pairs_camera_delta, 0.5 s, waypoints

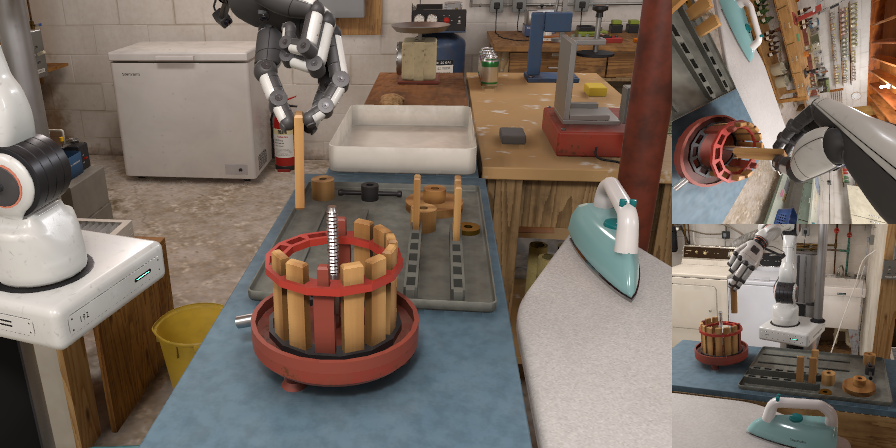R -47 -141 888, 4 97 -25, 100 -4 -1, 7, tips 22 51 177, 33 79 179, 9 80 178, -14 60 80, -31 60 72. Base. Camera 538, -2 -93 -38

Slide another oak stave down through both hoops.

position x=-35 y=+43 z=-42 rotation rx=-0.3 ry=-1.4 rz=-0.8 grip=-7 thumb thumb_x=+1 thumb_y=+11 thumb_z=-3 index index_x=-1 index_y=-6 index_z=-2 middle middle_x=-1 middle_y=-4 middle_z=-2 ring ring_x=+0 ring_y=+0 ring_z=+0 little little_x=+1 little_y=+0 little_z=+0 | base forward=+1 left=+1 turn_left=+0.0
